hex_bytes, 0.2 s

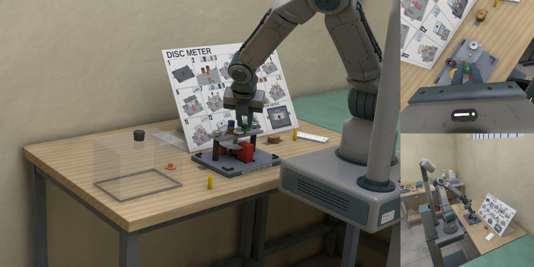R 157 505 1676, 12 84 52, 97 1 -23, 19. Base. Camera 631, 2 31 95, 100 -5 0

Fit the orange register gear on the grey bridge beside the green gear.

8527DE74B7E47F87F8D40800800800
